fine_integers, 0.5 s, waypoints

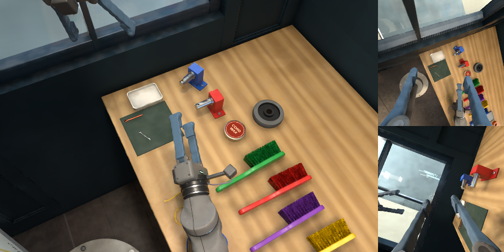R 531 -122 162, 73 68 6, 37 -33 -87, 56. L 539 101 358, 30 -7 -95, 46 -86 21, 124. Camera 189 -341 851, 43 25 -86, 54 -84 2
53107,-12173,16179,-15884,2477,-10650,5631,53902,10093,35782,28656,7608,4138,12400

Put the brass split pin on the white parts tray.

64453,-2236,7970,-16657,9943,-9804,5631,53906,10089,35777,28632,7606,4129,12400
